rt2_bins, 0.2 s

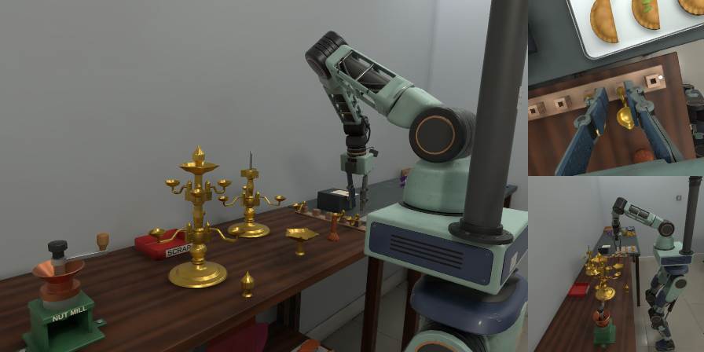R 419 -394 92, 1 -20 -98, -100 0 -1, 28. Base. Camera -216 786 413, 67 -72 -18, -73 -68 3

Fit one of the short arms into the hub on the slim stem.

0 126 130 121 128 128 128 203 128 128 128
